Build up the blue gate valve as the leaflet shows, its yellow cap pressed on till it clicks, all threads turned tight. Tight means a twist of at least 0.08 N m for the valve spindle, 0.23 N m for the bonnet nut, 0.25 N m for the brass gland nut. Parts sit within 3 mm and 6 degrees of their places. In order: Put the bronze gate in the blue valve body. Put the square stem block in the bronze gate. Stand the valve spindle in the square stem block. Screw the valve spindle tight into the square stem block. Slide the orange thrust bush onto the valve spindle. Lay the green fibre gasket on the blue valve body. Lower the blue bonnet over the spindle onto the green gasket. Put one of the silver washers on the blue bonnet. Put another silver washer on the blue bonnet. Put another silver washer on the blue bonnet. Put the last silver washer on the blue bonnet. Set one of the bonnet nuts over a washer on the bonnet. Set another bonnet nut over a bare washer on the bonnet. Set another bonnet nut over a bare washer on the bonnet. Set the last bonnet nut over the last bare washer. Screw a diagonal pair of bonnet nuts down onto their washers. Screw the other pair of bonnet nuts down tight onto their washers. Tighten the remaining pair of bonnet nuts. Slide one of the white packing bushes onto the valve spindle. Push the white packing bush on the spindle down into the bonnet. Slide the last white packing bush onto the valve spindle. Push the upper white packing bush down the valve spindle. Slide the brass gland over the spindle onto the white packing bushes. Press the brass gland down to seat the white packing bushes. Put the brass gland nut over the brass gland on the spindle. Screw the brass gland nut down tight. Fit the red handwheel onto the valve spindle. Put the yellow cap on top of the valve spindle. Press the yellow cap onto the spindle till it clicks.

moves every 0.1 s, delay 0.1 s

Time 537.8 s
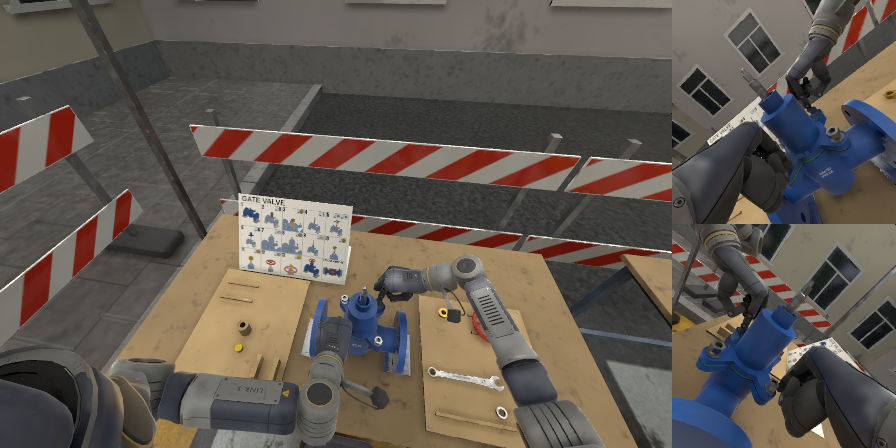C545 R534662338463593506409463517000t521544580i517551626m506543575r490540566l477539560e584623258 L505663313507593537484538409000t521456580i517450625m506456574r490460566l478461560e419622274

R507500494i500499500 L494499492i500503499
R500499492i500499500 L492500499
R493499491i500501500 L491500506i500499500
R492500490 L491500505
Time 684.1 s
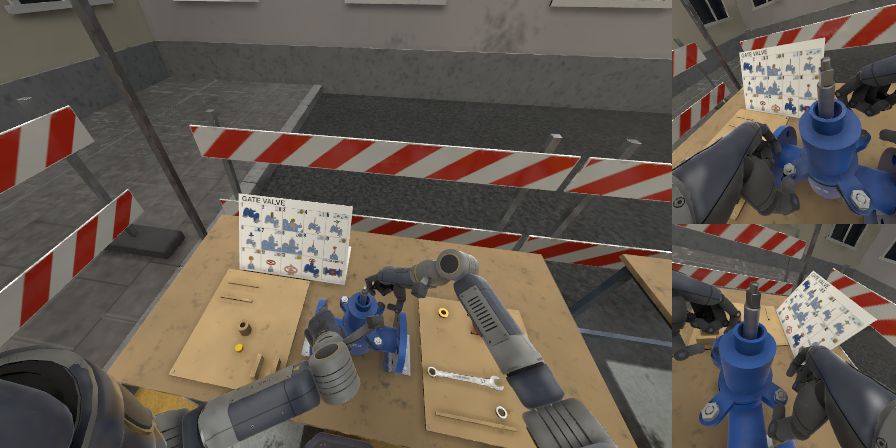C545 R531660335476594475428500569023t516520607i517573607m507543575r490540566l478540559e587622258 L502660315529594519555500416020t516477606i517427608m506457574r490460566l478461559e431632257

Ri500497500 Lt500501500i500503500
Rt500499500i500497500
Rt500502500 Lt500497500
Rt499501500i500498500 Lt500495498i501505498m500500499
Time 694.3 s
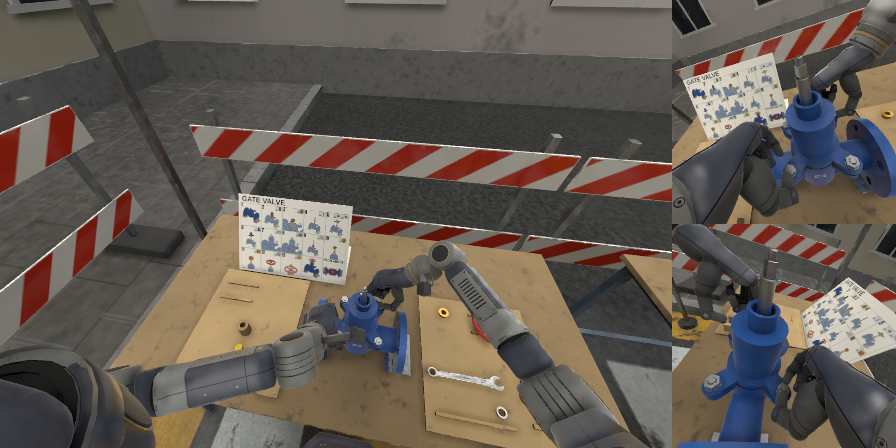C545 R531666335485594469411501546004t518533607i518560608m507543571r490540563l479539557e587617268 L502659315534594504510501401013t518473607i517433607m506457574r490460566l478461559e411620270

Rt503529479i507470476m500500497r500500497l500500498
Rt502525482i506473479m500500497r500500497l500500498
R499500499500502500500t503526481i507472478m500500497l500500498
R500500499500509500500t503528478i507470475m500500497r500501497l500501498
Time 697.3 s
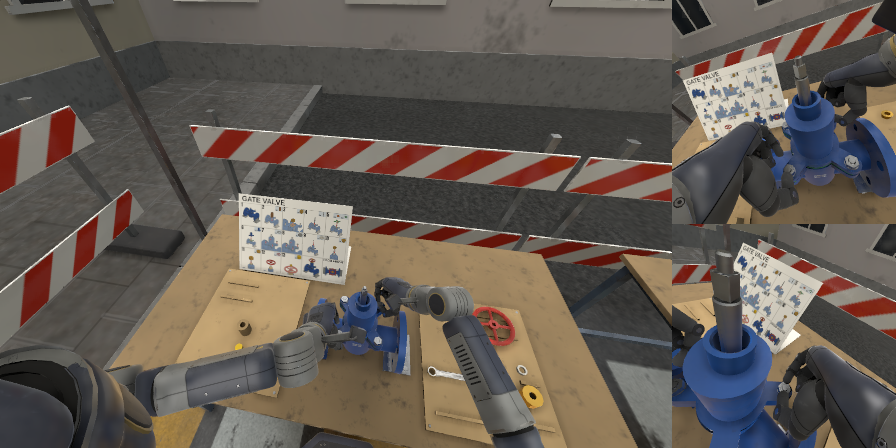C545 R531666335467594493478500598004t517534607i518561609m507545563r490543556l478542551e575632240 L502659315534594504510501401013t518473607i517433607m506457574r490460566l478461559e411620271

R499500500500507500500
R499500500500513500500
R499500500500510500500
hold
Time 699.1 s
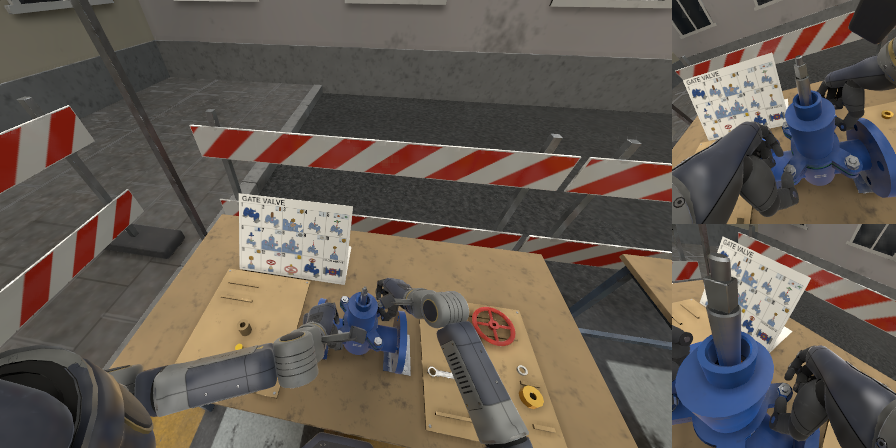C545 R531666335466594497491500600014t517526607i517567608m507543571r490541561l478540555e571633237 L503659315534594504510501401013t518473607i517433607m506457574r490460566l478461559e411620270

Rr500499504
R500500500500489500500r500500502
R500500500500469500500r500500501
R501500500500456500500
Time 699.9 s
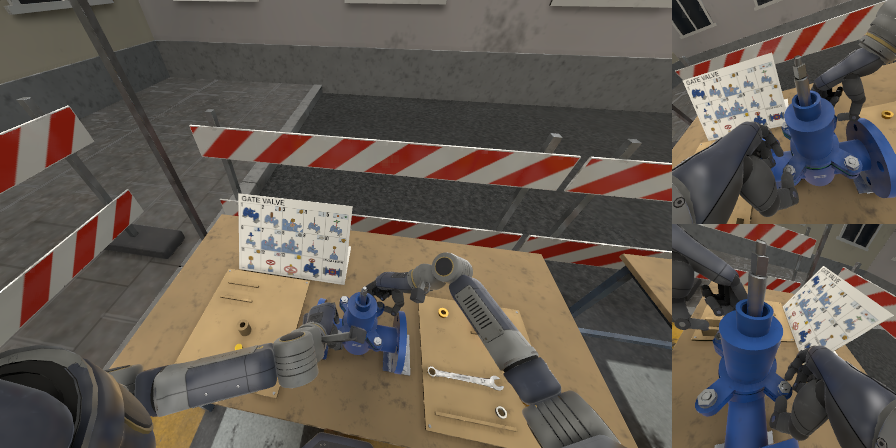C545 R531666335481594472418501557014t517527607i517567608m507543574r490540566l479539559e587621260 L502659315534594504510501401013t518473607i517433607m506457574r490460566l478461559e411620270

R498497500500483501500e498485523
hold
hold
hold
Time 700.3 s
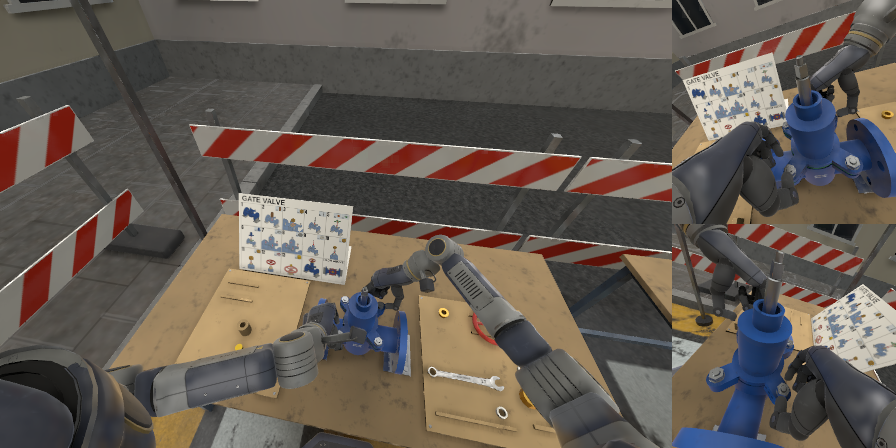C545 R532665335488594468406500535014t517527607i517567608m507543574r490540566l479539559e588613272 L503659315534594504510501401013t518473607i517433607m506457574r490460566l478461559e411620270

hold
hold
hold
hold
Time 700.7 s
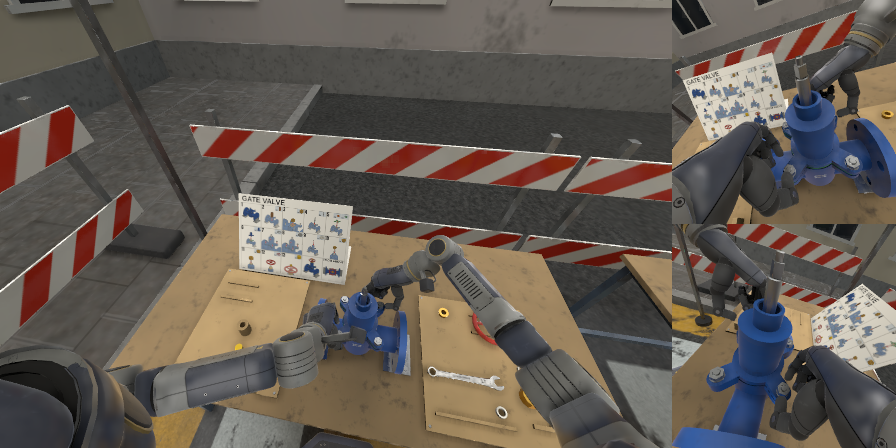C545 R531666335488594468407500536014t517527607i517567608m507543574r490540566l479539559e587613272 L503659315534594504510501401013t518473607i517433607m506457574r490460566l478461559e411620270

Rt500505500i500495500
hold
Ri501495500
Ri501495500
Rt500501500i500495500
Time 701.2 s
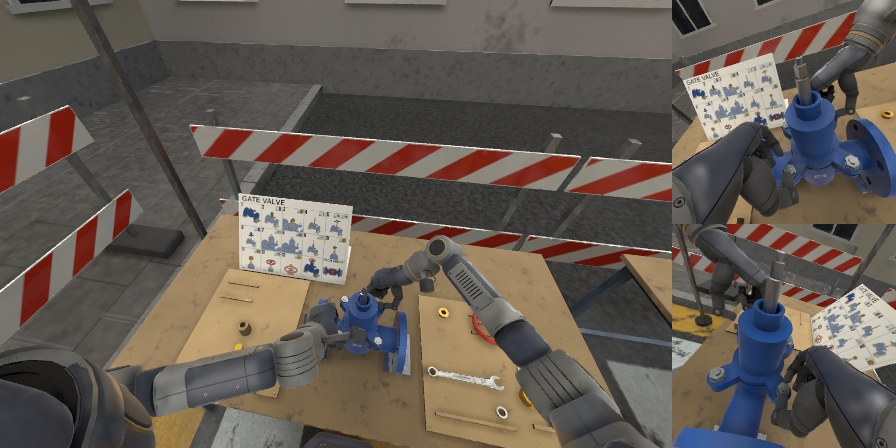C545 R531666335488594468407500536007t517531607i518563608m507543574r490540566l479539559e587613272 L503659315534594504510501401013t518473607i517433607m506457574r490460566l478461559e411620270

Rt500502500i500495500
Rt501509495i502490494m500500499r500500499l500500499
R500500498t503519488i505481486m500500497r500500497l500500498
Rt505528480i507474477l501500497
Rt505529479i507473476m500500497r500500497
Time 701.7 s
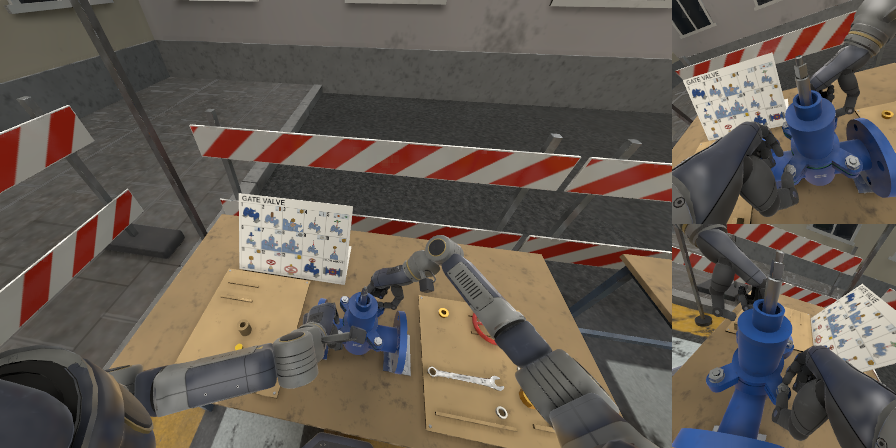C545 R531666335488594468407500536004t517532606i518560608m507543572r490540565l479539558e587613272 L503659315534594504510501401013t518473607i517433607m506457574r490460566l478461559e411620270

Rm500500497r500500497l501501497
Rm500500497r500500497
Rt504528479m500500497r500500497l500500498
Ri507472475m500500497r500500497l500500498
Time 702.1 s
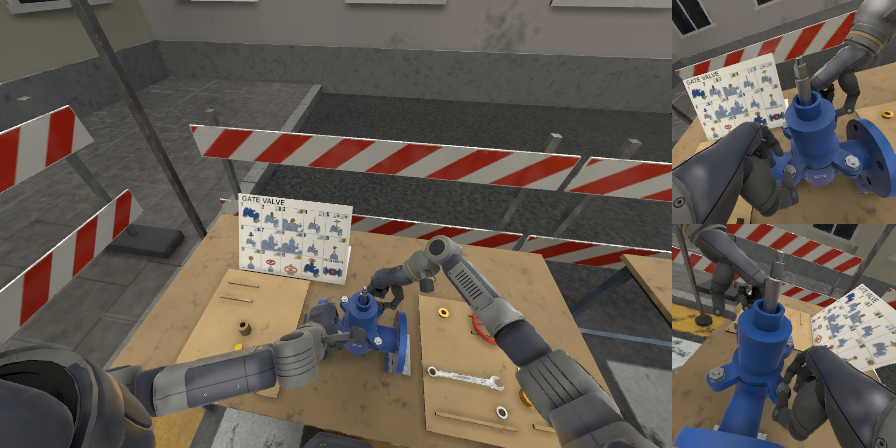C545 R531666335488594468407500536004t518533606i518561609m507543569r490540561l479540555e587613272 L502659315534594504510501401013t518473607i517433607m506457574r490460566l478461559e411620270

R500500498501505500500
R500500498501514500500m500500497r500501498l500501498
R500500498500520500500
R500500498500523500500
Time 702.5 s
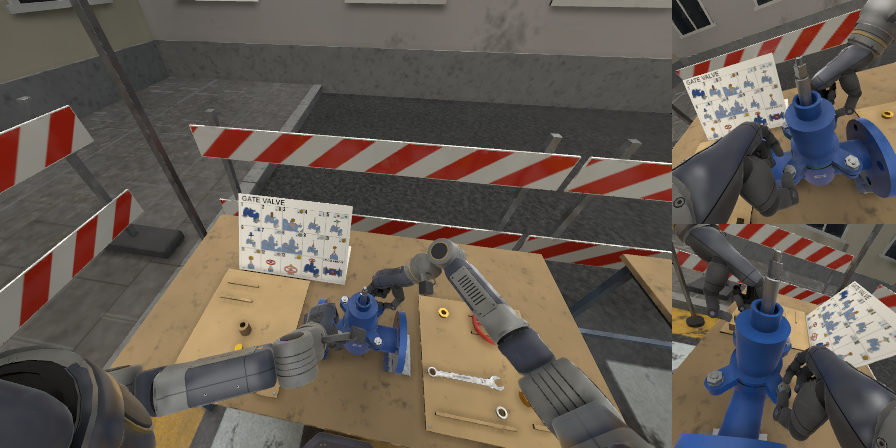C545 R532666335485594470411500545003t517534606i518561609m507543565r490540558l479540553e588616268 L503659315534594504510501401013t518473607i517433607m506457574r490460566l478461559e411620270

R500500499500518500500m500501499r499501499l500501499
R500500499500509500500
hold
Rm500501499r500501499l500501500
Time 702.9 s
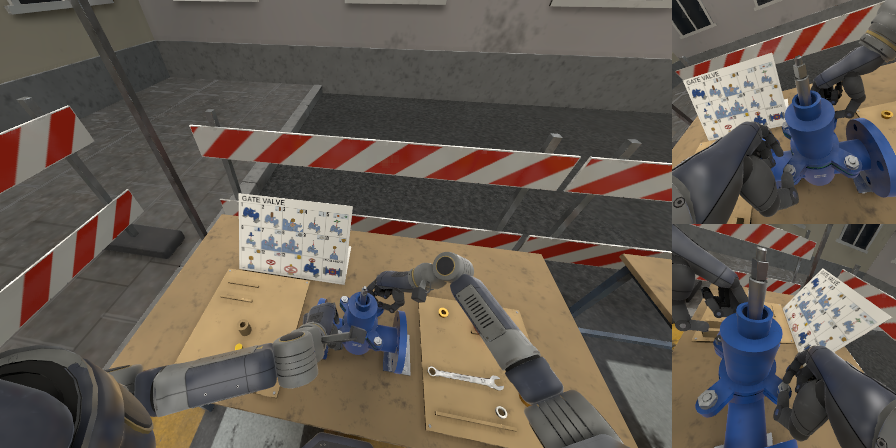C545 R531666335478594474424500565004t516534606i518561609m507544563r490542557l478541551e588621260 L502659315534594504510501401013t518473607i517433607m506457574r490460566l478461559e411620270

hold
R499500499
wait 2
R499500499500509500500
R500500499500518500500
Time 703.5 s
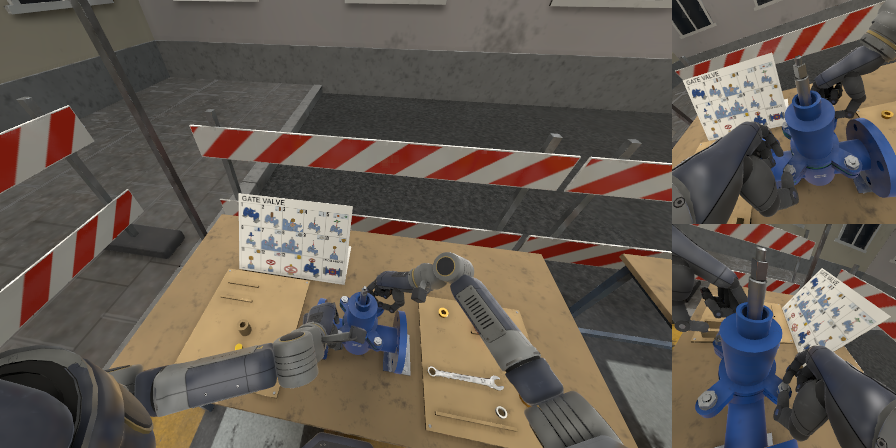C545 R531666335477594475425500566004t516534606i518561609m507545562r490542556l478542551e588621260 L502659315534594504510501401013t518473607i517433607m506457574r490460566l478461559e411620270

R500500499500521500500e495511477
R500500499500520500500
R499500500500513500500
Rt508526481i507470473
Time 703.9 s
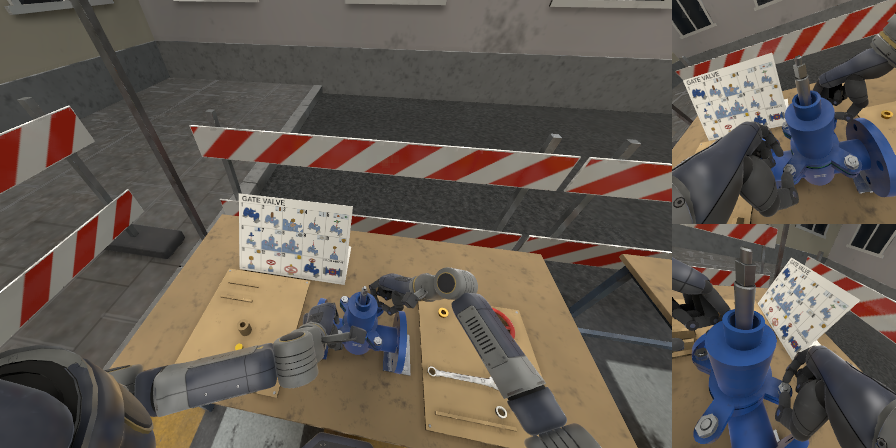C545 R531666335471594482446500584004t514535606i518562609m507545562r490542556l478542551e586626251 L502659315534594504510501401013t518473607i517433607m506457574r490460566l478461559e411620271

hold
hold
hold
R500500500500511499500
R500500500500519499500
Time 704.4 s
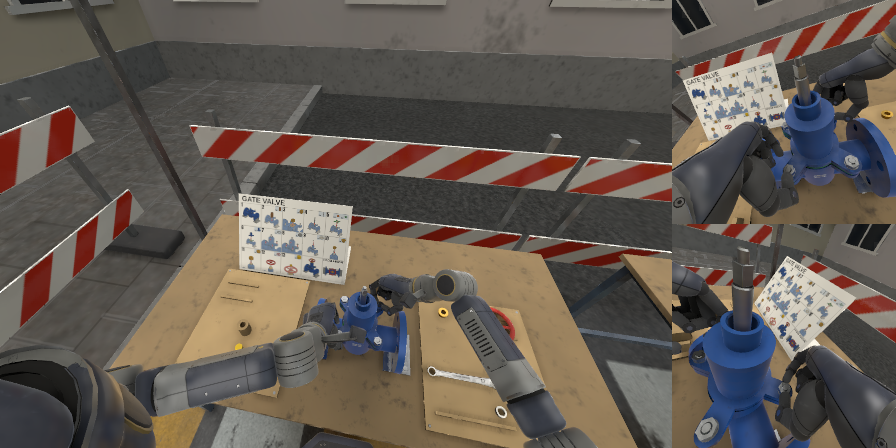C545 R531666335471594482447500585004t514534606i519562609m507545562r490542556l478542551e585626250 L502659315534594504510501401013t518473607i517433607m506457574r490460566l478461559e411620271

R500500500500514500500
R500500501500506500500
hold
hold
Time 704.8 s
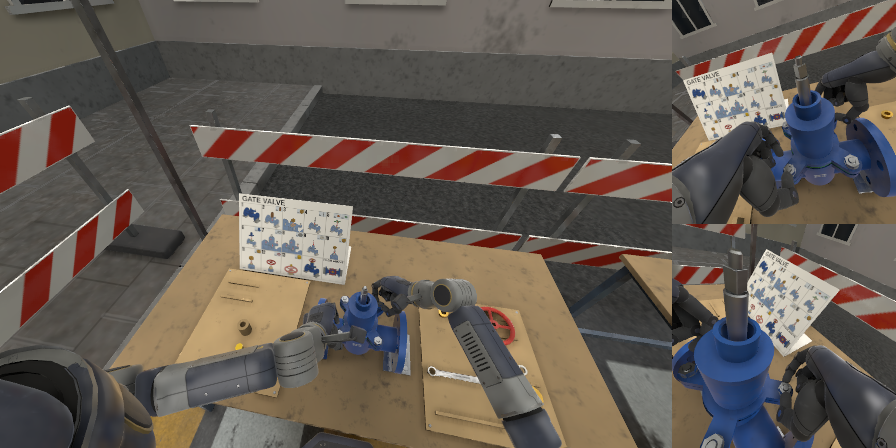C545 R531666335468594487463500593004t513535606i519562609m507545562r490542556l478542551e581629245 L503659315534594504510501401013t518473607i517433607m506457574r490460566l478461559e411620271

hold
Rt508521487i504475481
Rt503508497i501490495
Rt500499500i500501500
Rt500498500i500503500
Rt500497500i500505500
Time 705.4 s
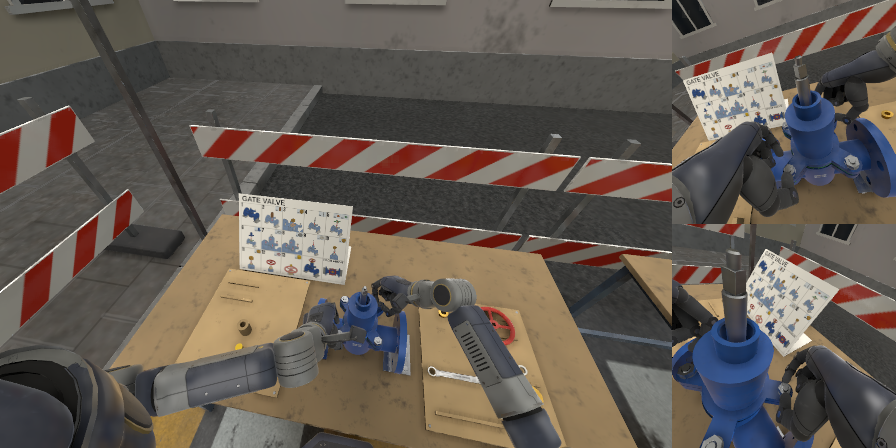C545 R531666335468594487463500593005t513533606i519562609m507545562r490542556l478542551e581629245 L503659315534594504510501401013t518473607i517433607m506457574r490460566l478461559e411620271

Rt499496500i499505500
Rt502494501m500499505r500500503l501498502
Rt503496500i499501499m500498507r500499504l500499503
Ri499500499m500499508r500500505l501498505
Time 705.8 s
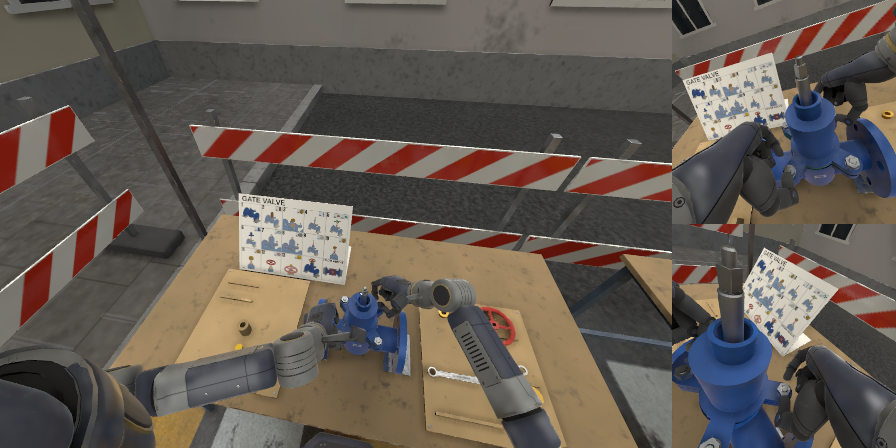C545 R531666335468594487464500593012t513529606i518567609m507545563r490542557l478542552e581629244 L503659315534594504510501401013t518473607i517433607m506457574r490460566l478461559e411620270

Rt502500500m500500506r500499504l500499503
Rm500500505r500500503l501498503
Rt501500500r500500502l501499503
Rt501500500r500500502
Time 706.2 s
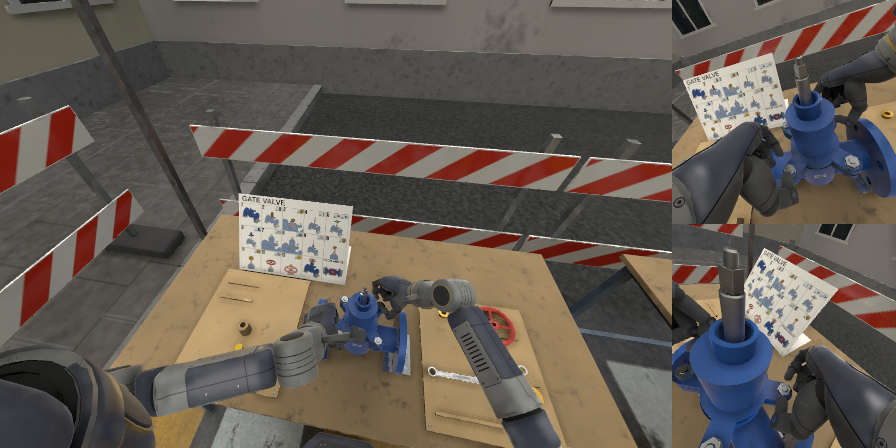C545 R531666335468594487464500593014t516527606i517567608m507544573r490541562l478539556e581629244 L503659315534594504510501401013t518473607i517433607m506457574r490460566l478461559e411620270

Rr500500502
Rl500500501
Rr500499501
Rr500499501
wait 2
R500497499
R500494499
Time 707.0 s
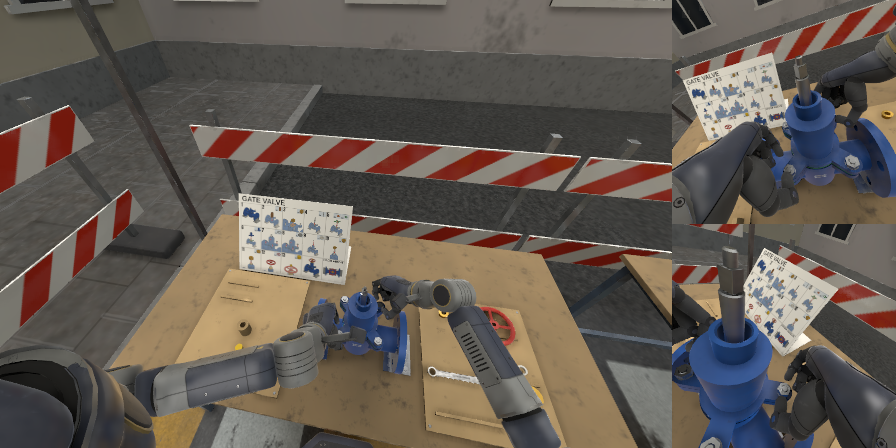C545 R531666335468594487464500593014t517527606i517567608m507543574r490540566l479539559e581629244 L503659315534594504510501401013t518473607i517433607m506457574r490460566l478461559e411620270

R500490499
R500487499
R499487499
R499489498
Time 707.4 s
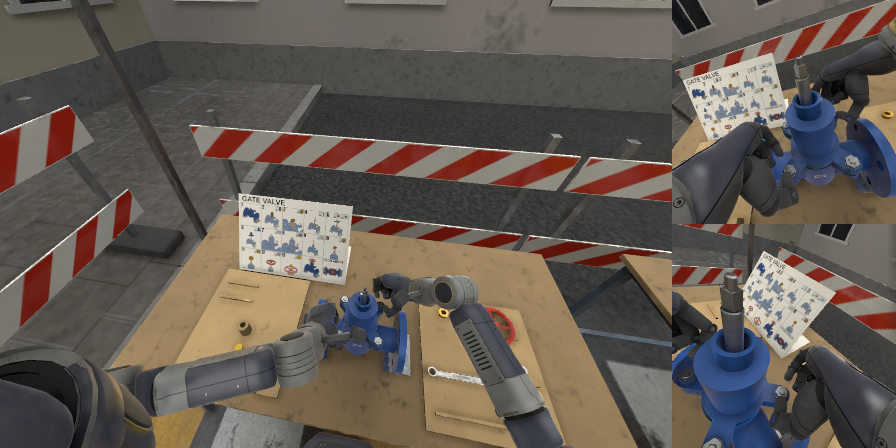C545 R531662335468594488464500593014t517527606i517567608m507543574r490540566l479539559e582629245 L503659315534594504510501401013t518473607i517433607m506457574r490460566l478461559e411620270

R500493499
hold
hold
hold
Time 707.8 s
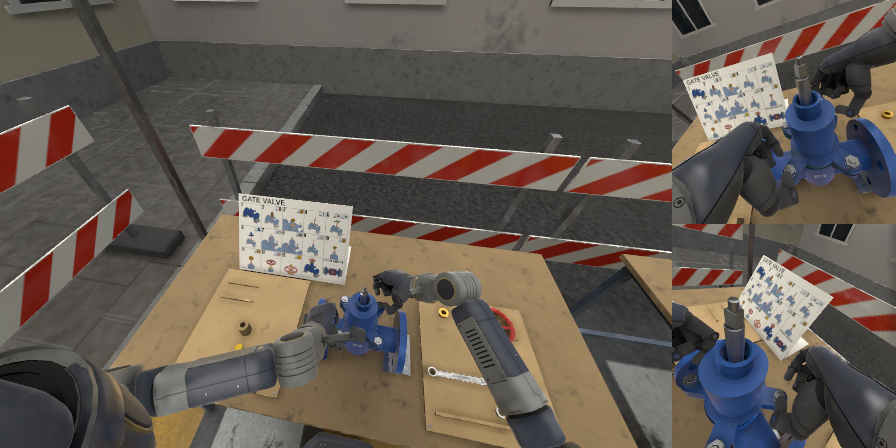C545 R531659335468594487464500593014t517527606i517567608m507543574r490540566l479539559e582628246 L503659315534594504510501401013t518473607i517433607m506457574r490460566l478461559e411620270

hold
R509501493500497500500t499494500i499506500 L495494507499504500500
R519504486500493500500e505500489 L490488517499509501500
R529506480500489500500e507500484 L486482526500514502500
R536507475500486500500e507500483 L483477533501518503500
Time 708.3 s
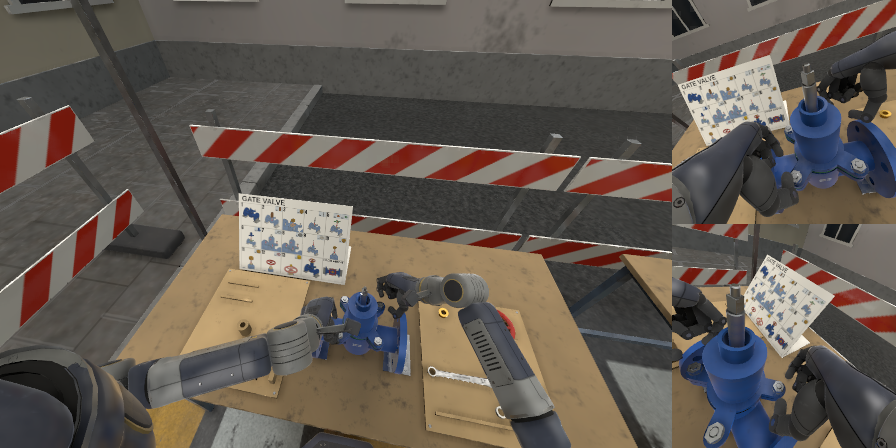C545 R535660332469594486459500591020t516522606i517572608m507543574r490540566l479539559e583629243 L500657319533594501503500400013t518473607i517433607m506457574r490460566l478461559e408617273

R540508472500485500500e508499484 L481474537501520503500
R542509470500484500500e510497486 L480472538500521503500
R543509469500483500500 L479472538501521503500
R543508470499483500500 L480472536502522503500
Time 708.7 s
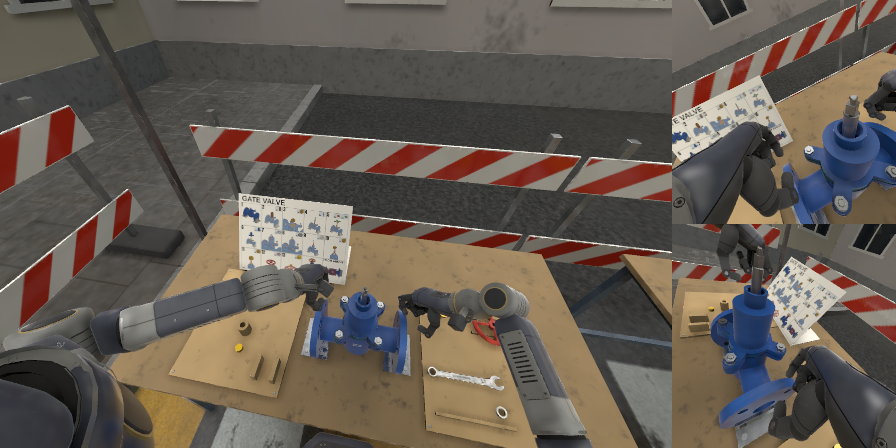C545 R553664320473594480440500580022t516521606i516573608m507543574r490540566l479539559e586628235 L492646335527596492474500403013t518473607i517433607m506457574r490460566l478461559e397596285

R542508471499484500500 L481475529505523502500
R540508472500485500500 L481478521508524500500
R539508472500485500500 L481484509511524499500
R540508471499485499500e520487498 L483489499514523497500
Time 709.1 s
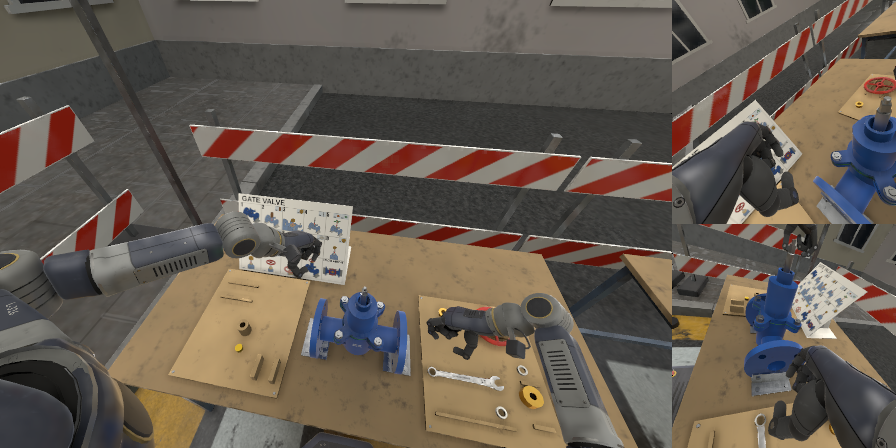C545 R571668307478594474422499563022t516521606i516573608m507543574r490540566l479539559e591626232 L483635348521597491442505419013t518473607i517433607m506457574r490460566l478461559e391573291

R540508471499484499500e521486499 L484494494515523495500
R540508472500484500500e519487500 L485495492515523493500
R541509472500484500500e518487501 L485494492513523492500
R542509471500484500500e518485501 L485494493512522491500
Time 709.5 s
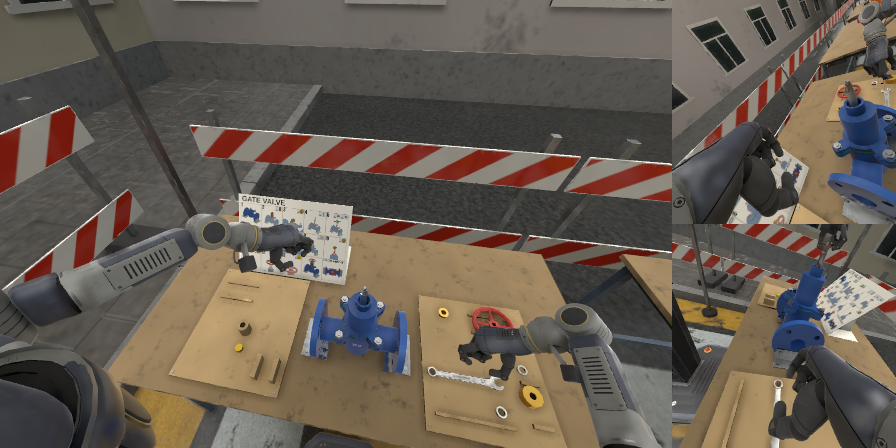C545 R590671295485594470410500543022t516521606i516573608m507543574r490540566l479539559e599621231 L476631348527596504420525446013t518473607i517433607m506457574r490460566l478461559e386582279

R539515472500485500500e516487503 L487495494511519491500
R533523476499487499500e512490507 L490496495509515492500
R523528483499491499500e506494510 L493497497505510495500
R512528491500495499500e501497512 L496499498502506498500
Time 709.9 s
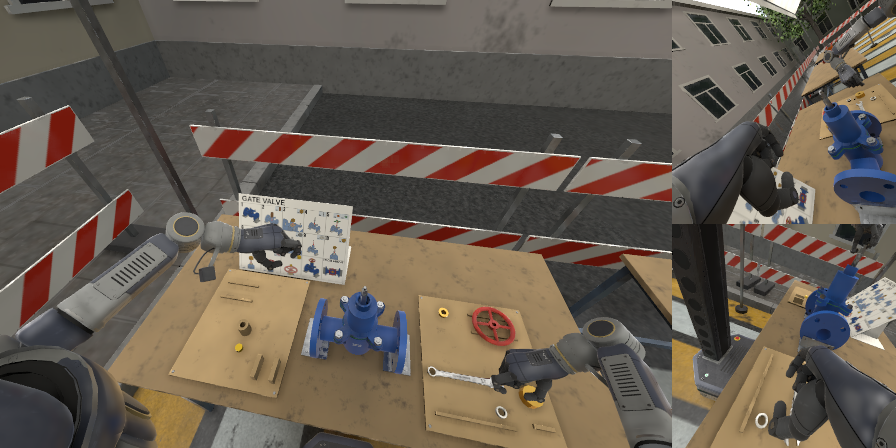C545 R607678283492594467402500522022t516521606i516573608m507543574r490540566l479539559e606615232 L471629346542590510413543476013t518473607i517433607m506457574r490460566l478461559e389596271

R504521496e499500509
R500511499
R500504499 L500499499500500500500
R500501499
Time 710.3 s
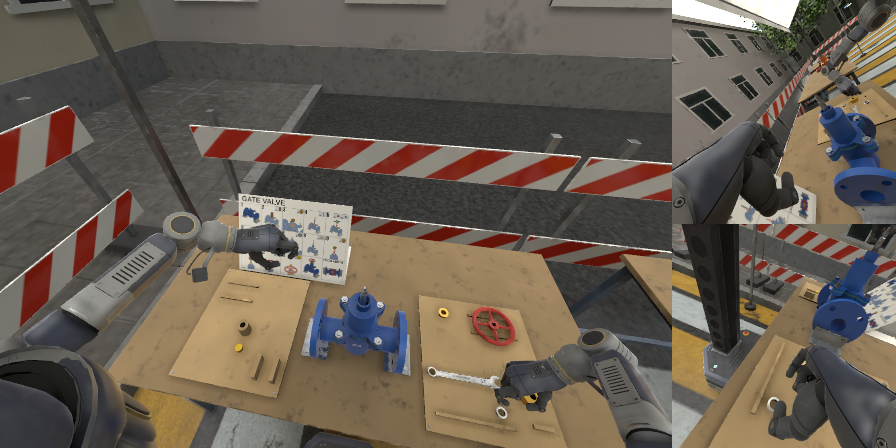C545 R610688281494594466402500517022t516521606i516573608m507543574r490540566l479539559e606615235 L470629346544589509413545481013t518473607i517433607m506457574r490460566l478461559e390597271

hold
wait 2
L499500499
R499505499e501505502 L499505499e501508500
R500514499e501514502 L500514499e501517500
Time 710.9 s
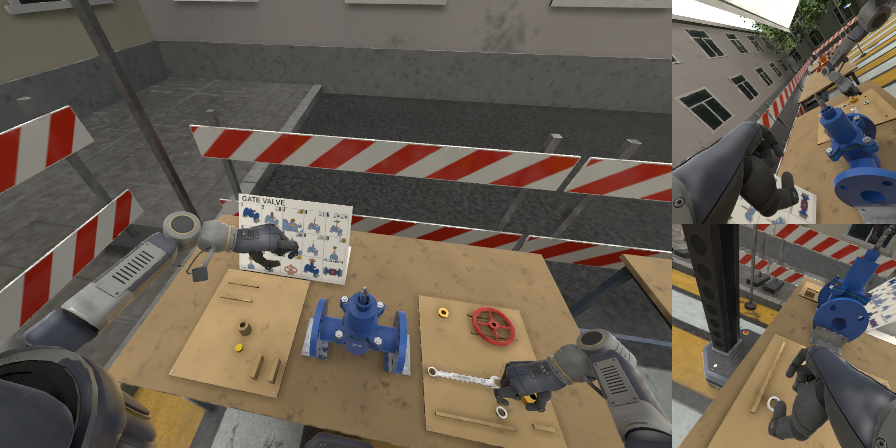C545 R610688281494594466402501518022t516521606i516573608m507543574r490540566l479539559e606615235 L470629346544589509413545481013t518473607i517433607m506457574r490460566l478461559e390597271

R500520500e500520502 L500520499e501521501
R500521500e500521502 L500522499e501522500
R500520499e500520501 L500520499e500521500
R499515499e501518499 L499515499e499517501
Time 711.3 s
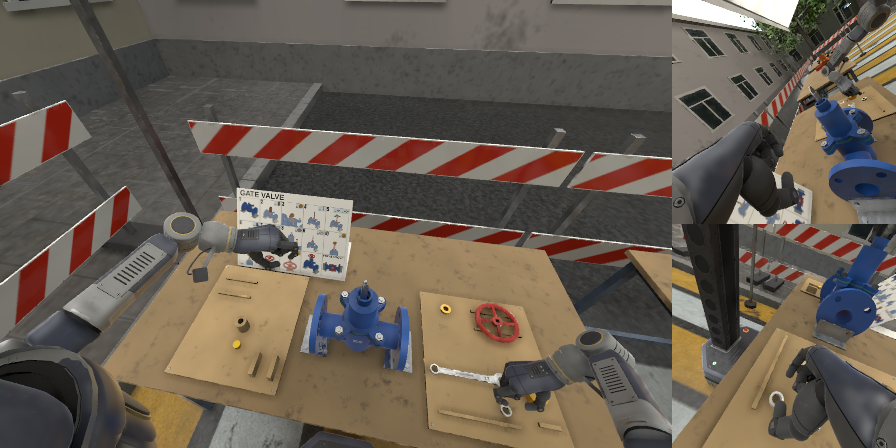C545 R610689281494594466402500517022t516521606i516573608m507543574r490540566l479539559e606615236 L470629346544589509413545481013t518473607i517433607m506457574r490460566l478461559e390598271

R499506499e501510500 L499506498
hold
R500500499 L500500499
hold
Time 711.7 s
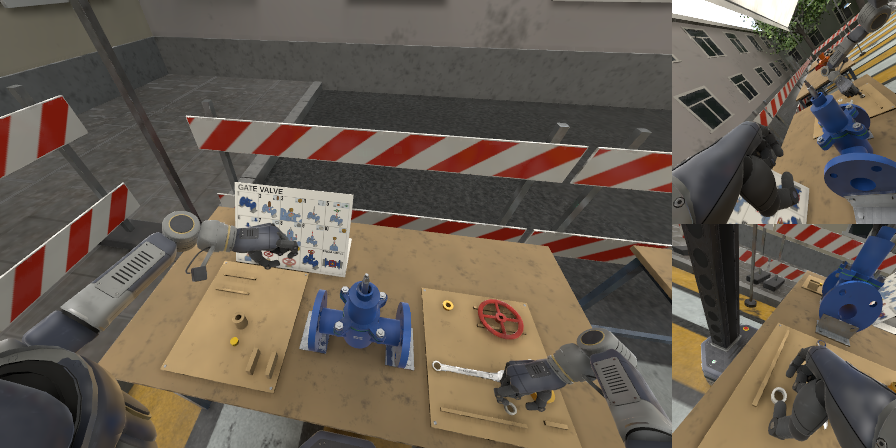C545 R610688281494594466402500518022t516521606i516573608m507543574r490540566l479539559e606615235 L470628346544589509413545481013t518473607i517433607m506457574r490460566l478461559e390597271

hold
R500509499
R500518498500499501500
R500517498
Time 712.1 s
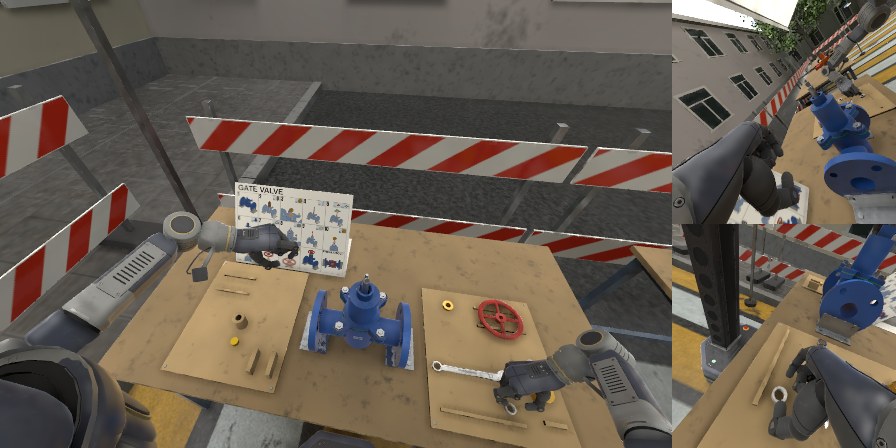C545 R610690281494594466402501518022t516521606i516573608m507543574r490540566l479539559e606615236 L470629346544589509413545481013t518473607i517433607m506457574r490460566l478461559e390598271

R500511499
R500507500
R500504500
R500501499
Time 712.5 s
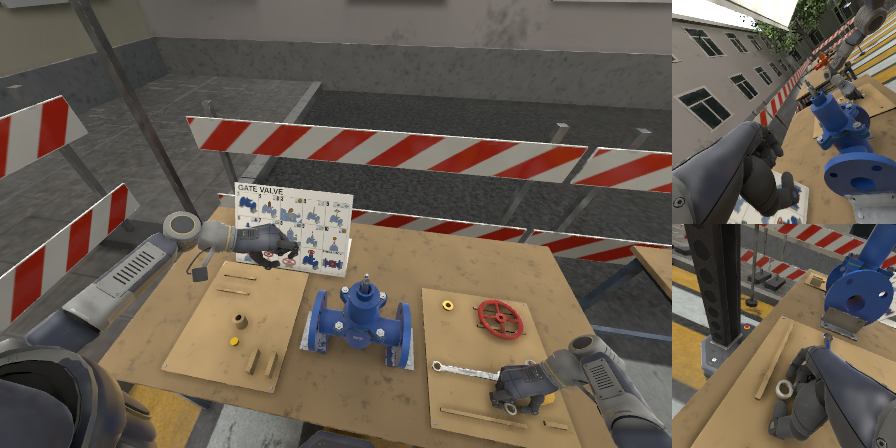C545 R610696281494594466401499517022t516521606i516573608m507543574r490540566l479539559e605615240 L470629346544589509413545481013t518473607i517433607m506457574r490460566l478461559e390598271

hold
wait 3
Rt501505500i501495500
hold
Ri501495500
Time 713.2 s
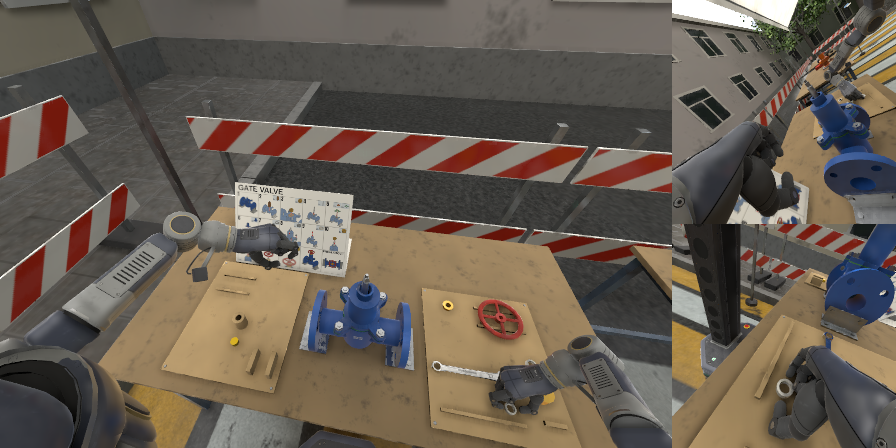C545 R610696281494594466401500517021t516522606i517572608m507543574r490540566l479539559e605615240 L470629346544589509413545481013t518473607i517433607m506457574r490460566l478461559e390598271

Ri500495500
Rt500501500i500495500
Rt500502500i500495500
Rt501503500i501495500
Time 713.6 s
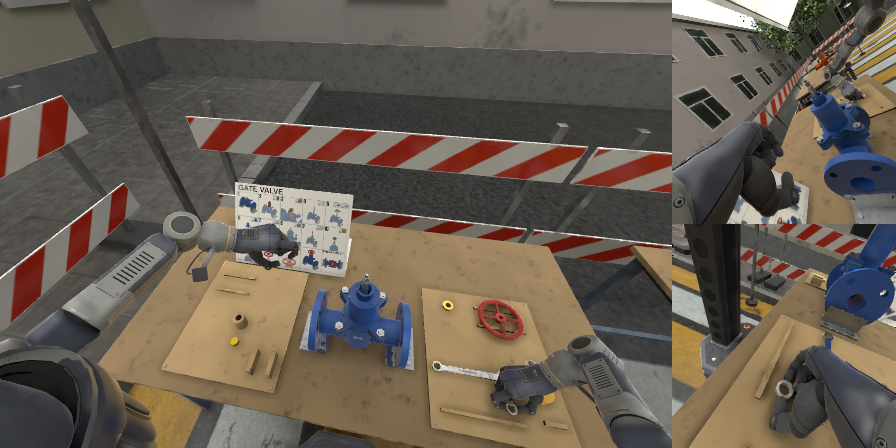C545 R610696281494594466401500517013t517526606i517565608m507543574r490540566l479539559e605615240 L470629346544589509413545481013t518473607i517433607m506457574r490460566l478461559e390598271

Rt500500499i500498499
Rt500502498i501497497m500500498r500500498l500501498
Rt500503498m500500497r500500497l501500497
Rt500504499i501496498m500500497l501500497
